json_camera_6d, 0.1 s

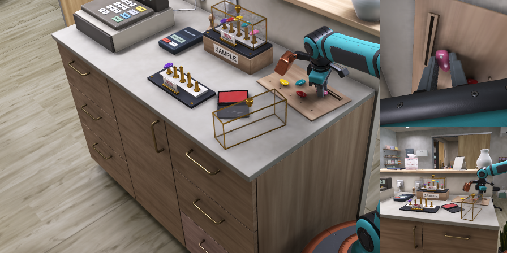R 456 -123 1797, 22 62 75, -49 74 -47, 20. Base. Camera 1971, -10 -77 -63
{"arm": {"position": [0.456, -0.123, 1.797], "rotation": [0.847, 0.264, -0.462, -0.485, 0.737, -0.470], "gripper": 0.020}, "base": [0.000, 0.000, 0.000]}

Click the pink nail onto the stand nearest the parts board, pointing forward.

{"arm": {"position": [0.449, -0.146, 1.779], "rotation": [0.849, 0.261, -0.459, -0.482, 0.738, -0.472], "gripper": 0.000}, "base": [0.000, 0.000, 0.000]}
